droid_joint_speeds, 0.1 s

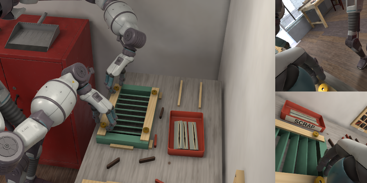R joints 75 40 -81 127 22 -102 99, 562 -74 68, -1 0 -100, 94 -35 0, 43, tips 21 26 154, 34 90 154, 9 89 154. L joints 81 57 -79 108 106 -69 -74, 544 185 70, 0 2 -100, 44 90 1, 43, tips 22 -26 153, 34 -89 154, 9 -90 155. Torso joints 495. Base. Camera 986 -1156 1167, -19 76 -63, 97 24 -1

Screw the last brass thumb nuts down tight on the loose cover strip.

[0.23, 0.44, -0.23, 0.04, 0.20, 1.41, -1.35, 0.64, 0.000, 0.000, 0.000, 0.000, 0.000, 0.000, 0.000, 0.000, 0.000, -0.17, 0.34, -0.01, 0.39, -0.69, 0.99, 1.64, 0.64, 0.000, 0.000, 0.000, 0.000, 0.000, 0.000, 0.000, 0.000, 0.000, 0.003, 0.000, 0.000, 0.00]
